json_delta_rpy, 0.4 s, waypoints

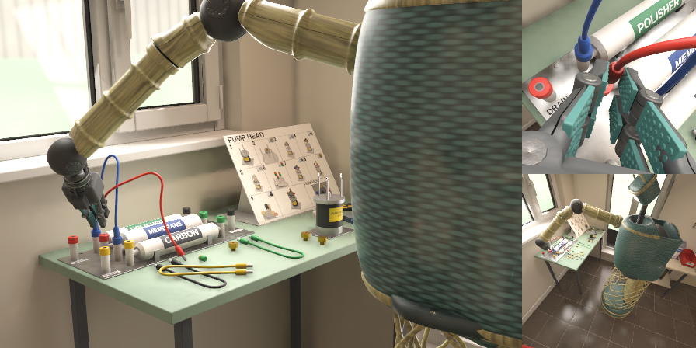R 953 -134 904, 23 -60 -77, -93 -37 0, 13. Base. Camera -200 1024 1316, 49 -85 -19, -87 -50 -2

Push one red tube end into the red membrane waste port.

{"arm": {"position": {"x": 0.3, "y": -3.3, "z": -0.3}, "grip": 0.00}, "base": {"forward": 0.1, "left": 0.0, "turn_left": 0.0}}
